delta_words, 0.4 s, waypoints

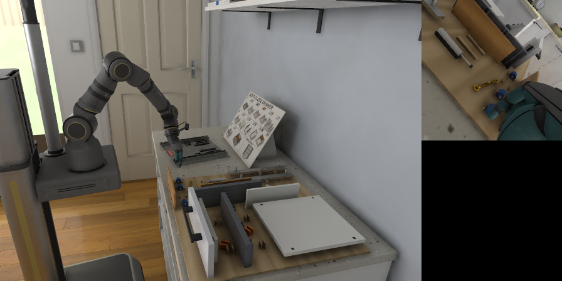R -129 563 1144, 0 100 0, 31 0 -95, 25, tips 12 13 104, 13 66 105, 5 37 62. Base. Camera 627, 1 37 93, 100 -2 0

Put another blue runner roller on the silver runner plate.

R right 7 near 73 cw 4 open 1t500500500i500500500m500500500
